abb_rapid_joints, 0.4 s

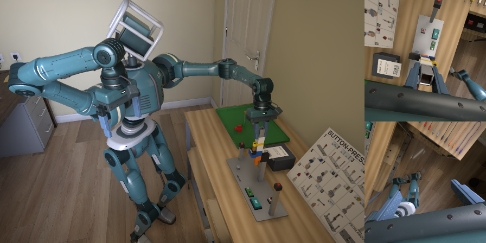R joints 2 132 26 98 -43 105 -156, 328 -351 516, 0 0 -100, 0 -100 0, 110. L joints 95 20 -86 62 -88 87 -2, 609 103 287, 14 -13 -98, -70 -72 0, 26. Torso joints 425. Base. Camera 824 -740 916, -49 67 -56, 82 57 -4
T_ROB_R: MoveAbsJ [2.0,131.9,25.5,98.1,-42.7,104.7,-156.2], vmax, fine, tool0;
T_ROB_R: g_MoveTo 110.0;
T_ROB_L: MoveAbsJ [95.5,19.9,-85.6,61.8,-88.1,86.9,-1.9], vmax, fine, tool0;
T_ROB_L: g_MoveTo 25.5;
Set_torso [424.7];
Set_base [0.0,0.0,0.0];

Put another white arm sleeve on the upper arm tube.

T_ROB_R: MoveAbsJ [2.0,131.9,25.5,98.2,-42.8,104.6,-156.2], vmax, fine, tool0;
T_ROB_L: MoveAbsJ [95.5,19.8,-85.6,61.7,-88.1,87.0,-1.9], vmax, fine, tool0;
T_ROB_L: g_MoveTo 40.5;
